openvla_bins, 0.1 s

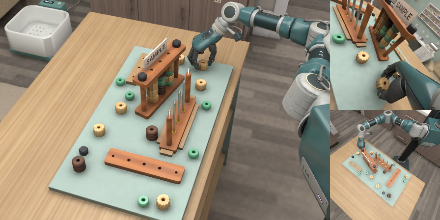R 139 -173 1583, 0 69 72, -97 16 -16, 34, tips 15 21 125, 24 69 126, 7 70 126, -10 40 66, -22 39 59. Base. Camera 1064, 0 -69 -72

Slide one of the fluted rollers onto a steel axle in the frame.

128 128 128 128 128 128 51 128 131 127 127 129 127 128 126 127 128 128 127 128 128 128 128 128 128
